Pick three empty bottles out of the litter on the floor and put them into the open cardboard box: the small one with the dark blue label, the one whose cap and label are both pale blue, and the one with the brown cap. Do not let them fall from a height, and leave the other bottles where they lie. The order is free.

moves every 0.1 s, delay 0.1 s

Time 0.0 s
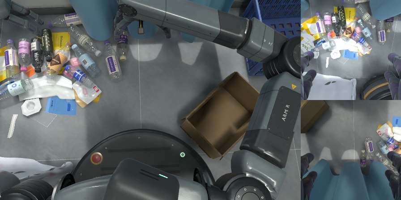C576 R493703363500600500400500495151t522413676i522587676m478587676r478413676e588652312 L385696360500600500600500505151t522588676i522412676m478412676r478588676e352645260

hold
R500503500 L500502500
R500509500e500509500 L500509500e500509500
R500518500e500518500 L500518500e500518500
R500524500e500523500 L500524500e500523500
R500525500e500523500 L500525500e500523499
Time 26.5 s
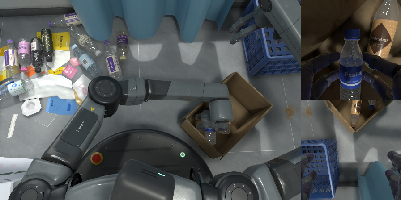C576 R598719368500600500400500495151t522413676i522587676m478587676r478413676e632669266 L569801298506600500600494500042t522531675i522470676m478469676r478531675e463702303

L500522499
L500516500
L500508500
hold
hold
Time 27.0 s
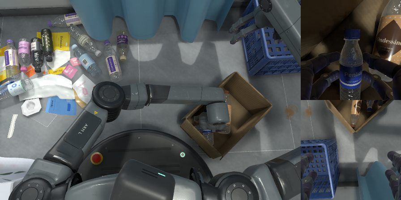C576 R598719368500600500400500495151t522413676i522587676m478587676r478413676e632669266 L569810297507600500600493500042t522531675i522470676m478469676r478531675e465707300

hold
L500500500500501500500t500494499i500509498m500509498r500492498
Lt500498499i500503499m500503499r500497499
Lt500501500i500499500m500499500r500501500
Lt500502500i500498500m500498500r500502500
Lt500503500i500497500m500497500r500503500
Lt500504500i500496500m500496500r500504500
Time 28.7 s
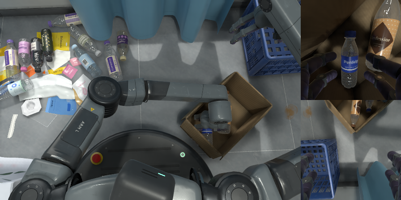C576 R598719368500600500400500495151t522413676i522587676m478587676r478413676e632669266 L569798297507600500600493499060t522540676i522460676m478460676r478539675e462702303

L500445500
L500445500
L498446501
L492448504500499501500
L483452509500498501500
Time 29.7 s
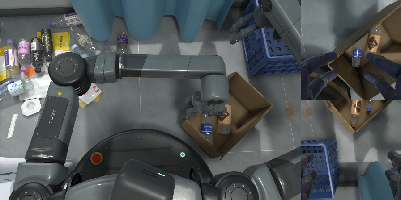C576 R598719368500600500400500495151t522413676i522587676m478587676r478413676e632669266 L551751307508600502599492506061t522540676i522460676m478460676r478539675e440681314

L451502526500494500500
L452503526500494500500
L451504526500493499500
L451506525500493499500
L451508525500494500500
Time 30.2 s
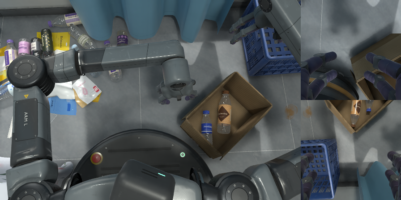C576 R598720368500600500400500495151t522413676i522587676m478587676r478413676e632669266 L526752319510599504598490517061t522540676i522460676m478460676r478539675e411682311

L452510525500494500500
L452512525500494500500
L453514525501494499500
L454516524501493499500
L454518524500493499500
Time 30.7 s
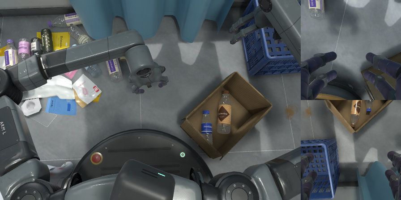C576 R598719368500600500400500495151t522413676i522587676m478587676r478413676e632669266 L497758334511599506595487530061t522540676i522460676m478460676r478539675e388683301

L454519524500494499500
L454520524501494499500
L455521524501494499500
L455521523500494499500
L455522523500493499500
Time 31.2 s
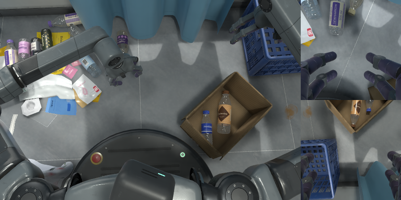C576 R598719368500600500400500495151t522413676i522587676m478587676r478413676e632669266 L472769347513599508590485541061t522540676i522460676m478460676r478539675e373685289

L455521524501493499500e486501485
L455521523501494499500e488499487
L455521523501494499500e490503487
L455522523501494499500e492506488
L456521523501494498500e494507490
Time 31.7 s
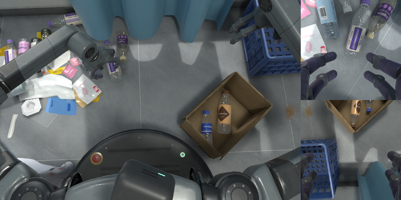C576 R598719368500600500400500495151t522413676i522587676m478587676r478413676e632669266 L447781360514598510584483552061t522540676i522460676m478460676r478539675e366687280

L456521523501494498500e496506493
L459519521501494499500
L464518519501495499500
L470514516501495499500
L475512512500496499500
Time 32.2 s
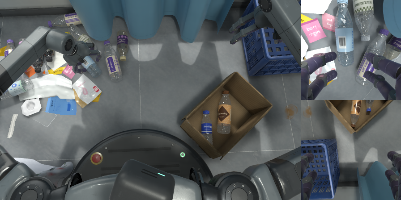C576 R598719368500600500400500495151t522413676i522587676m478587676r478413676e632669266 L424792372516598513577480560061t522540676i522460676m478460676r478539675e365690277

L486506508
hold
hold
hold
L502511500t500503500i500497500m500497500r500503500
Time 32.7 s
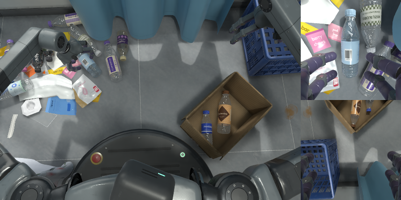C576 R598719368500600500400500495151t522413676i522587676m478587676r478413676e632669266 L417795375516598513575479563061t522540676i522460676m478460676r478539675e365692277

L504523500501499501500
L505530501
L505529504m500499500
L504527503
L503522503
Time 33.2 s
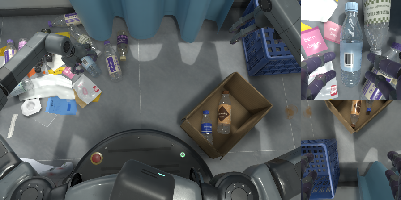C576 R598719368500600500400500495151t522413676i522587676m478587676r478413676e632669266 L419807376515598514575480563066t522543676i522458676m478458676r478542675e369697280

L503517503
L502512502
L501506500
L500502500
hold
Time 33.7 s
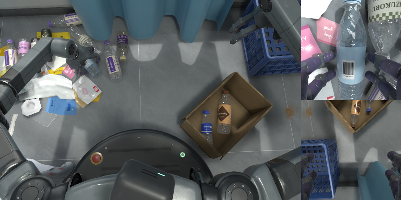C576 R598719368500600500400500495151t522413676i522587676m478587676r478413676e632669266 L420815377515598514575479563066t522543676i522458676m478458676r478542675e373701282

hold
Lt500496500i500504500m500504500r500496500
Li500505500m500505500
Lt500496500r500495500
Lt500496500i500505500m500505500r500496500
Lt500496500i500505500m500505500r500496500
Lt500496500i500505500m500505500r500496500
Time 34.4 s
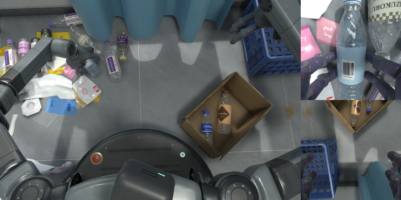C576 R598719368500600500400500495151t522413676i522587676m478587676r478413676e632669266 L420815377515598514575479563055t522538676i522463676m478463676r478537676e373701282

Lt500501500i500499500m500505500r500501500
Lt500498499i500504499m500504499r500496499
Lt500494499i500509498m500508498r500491498
Lt500490498i500513497m500511497r500486497
L500497500
L498485498r500489498
L496470496499501499500m500511497
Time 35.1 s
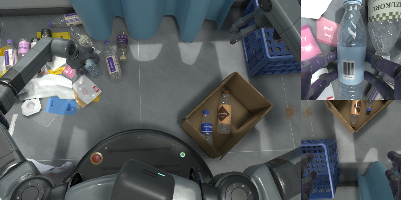C576 R598719368500600500400500495151t522413676i522587676m478587676r478413676e632669266 L420815377515598514575479563050t522535675i522466676m478467676r478534675e373701282

L498458493499502499500
L503452490499503500500t500494499
L517455485499506501500e488478495
L531463481499510501500
L541471478498512501500
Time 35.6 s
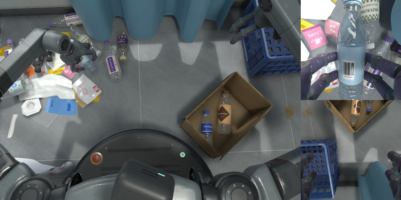C576 R598719368500600500400500495151t522413676i522587676m478587676r478413676e632669266 L422794373516598513578479559049t522534675i522466675m478467675r478534675e365691277

L545476477497513501500
L546478477498513500500
L547479477498513500500
L547479477498513500500
L547479478499514500500
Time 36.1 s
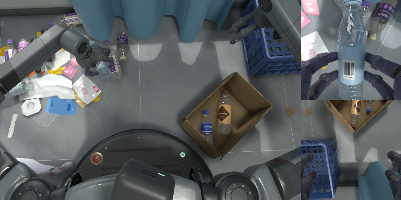C576 R598719368500600500400500495151t522413676i522587676m478587676r478413676e632669266 L446780360517598507590482540049t522535675i522466675m478467675r478534675e366687280

L546479477499514500500
L547479477498513500500e516496518
L547479478498513499500e518496519
L546480478499513499500e519496519
L546479478499513499500
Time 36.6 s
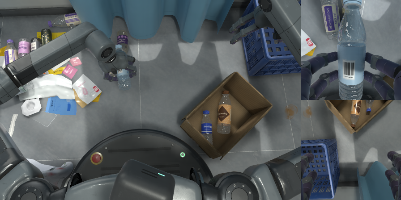C576 R598719368500600500400500495151t522413676i522587676m478587676r478413676e632669266 L472768348518598500597482516049t522535675i522466675m478467675r478534675e374686289

L546479478499513499500
L546480477499513499500
L547482477499513498500
L548484477499513498500
L548486477499513498500
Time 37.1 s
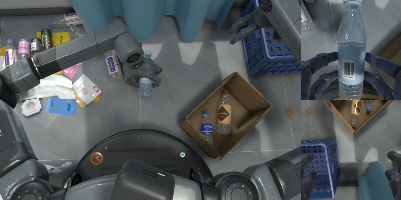C576 R598719368500600500400500495151t522413676i522587676m478587676r478413676e632669266 L498757335519598494598481492049t522535675i522466675m478467675r478534675e387684300

L548488476499513498500
L549489476499513498500
L549491476499513497500
L549493476500513497500
L549496476500513497500
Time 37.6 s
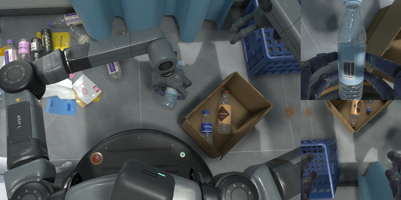C576 R598719368500600500400500495151t522413676i522587676m478587676r478413676e632669266 L522751323520597488593478470049t522535675i522466675m478467675r478534675e408685309

L550497476500513497500
L550499476499512496500
L549500476499512496500
L549501476500512496500
L549501476500512496500
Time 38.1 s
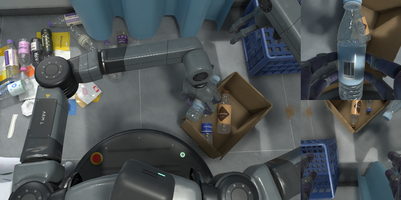C576 R598719368500600500400500495151t522413676i522587676m478587676r478413676e632669266 L553750309521596481580472447049t522535675i522466675m478467675r478534675e433688313

L545501478500511496500
L540501480501510496500
L534500483501508497500
L527500487500507497500
L515501493
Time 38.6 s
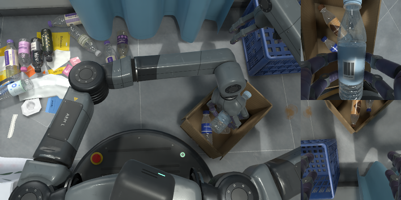C576 R598719368500600500400500495151t522413676i522587676m478587676r478413676e632669266 L576750297521595476566468432049t522535675i522466675m478467675r478534675e456689309

hold
hold
hold
L500513500
L500528500
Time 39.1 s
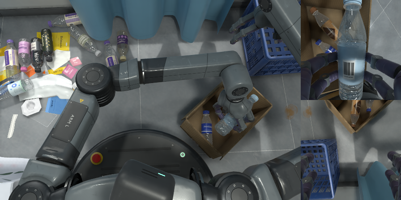C576 R598719368500600500400500495151t522413676i522587676m478587676r478413676e632669266 L580751295522594475563467430049t522535675i522466675m478467675r478534675e459689308

L500540501
L500546501
L500550500t500493498m500509498
L500550500501500500500
L500546500
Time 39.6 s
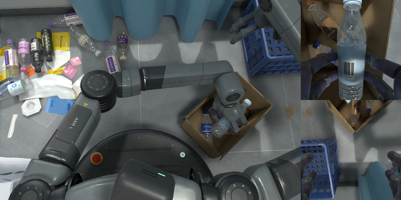C576 R598719368500600500400500495151t522413676i522587676m478587676r478413676e632669266 L580772296522594475563467430049t522535675i522466675m478467675r478534675e461698305

L500541500
L500535500
L500529500
L500522501
L500516500
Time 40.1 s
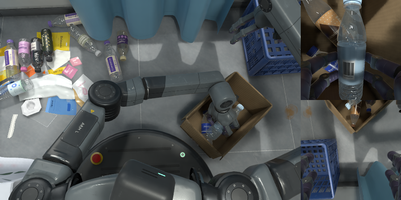C576 R598719368500600500400500495151t522413676i522587676m478587676r478413676e632669266 L580793296522595476563467430049t522534675i522466675m478467675r478534675e464707300

L500508500
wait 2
Lt500495499i500508499m500507499r500492499
Lt500498500i500503500m500502500r500497500
Lt500501500i500499500m500499500r500501500
Lt500502500i500498500m500498500r500502500
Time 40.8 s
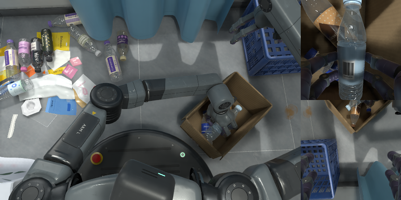C576 R598719368500600500400500495151t522413676i522587676m478587676r478413676e632669266 L580799296522595476563467430049t522534675i522466676m478467675r478534675e464709299

Lt500503500i500497500m500497500r500503500
Lt500504500i500496500m500496500r500504500
Lt500507500i500493500m500493500r500507500
Lt500505500
Lm500495500
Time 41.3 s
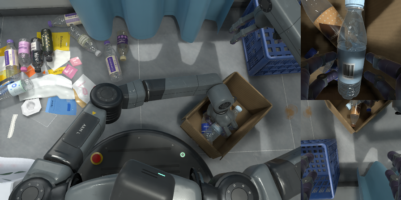C576 R598719368500600500400500495151t522413676i522587676m478587676r478413676e632669266 L580798296522595476563467430063t522541675i522459676m478460676r478541676e464709299

hold
L500498500
L500486499
L500472499t500501500
L500460500
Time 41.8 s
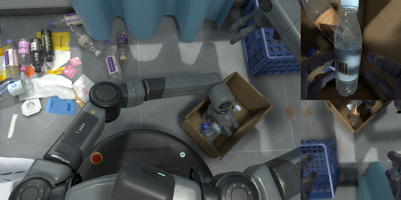C576 R598720368500600500400500495151t522413676i522587676m478587676r478413676e632669266 L581794295522595476563467430067t522543675i522457676m478457676r478543675e464708300

L499453500
L500449499
L500449499
L500449500
L500449500
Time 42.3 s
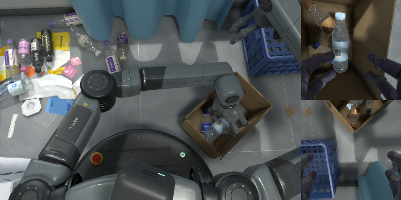C576 R598719368500600500400500495151t522413676i522587676m478587676r478413676e632669266 L580768295523595476563467430068t522544675i522457676m478457676r478543675e460697306

L500453500
L500459500
L500466500
L501472499
L501484500
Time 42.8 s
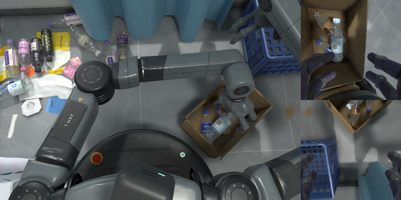C576 R598719368500600500400500495151t522413676i522587676m478587676r478413676e632669266 L580745295522595476563467430068t522544675i522457676m478457676r478543675e459686309

L500495500
hold
hold
hold
hold
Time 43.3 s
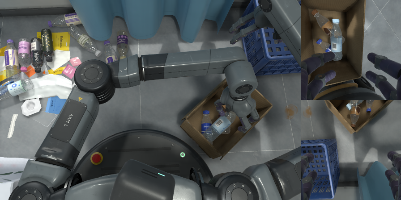C576 R598719368500600500400500495151t522413676i522587676m478587676r478413676e632669266 L580742295522595476563467430068t522544675i522457676m478457676r478543675e460685309

hold
hold
hold
hold
hold
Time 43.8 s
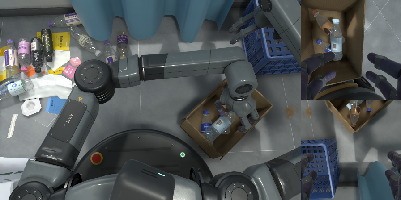C576 R598719368500600500400500495151t522413676i522587676m478587676r478413676e632669266 L580743295522595476563467430068t522544675i522457676m478457676r478543675e460685309

done
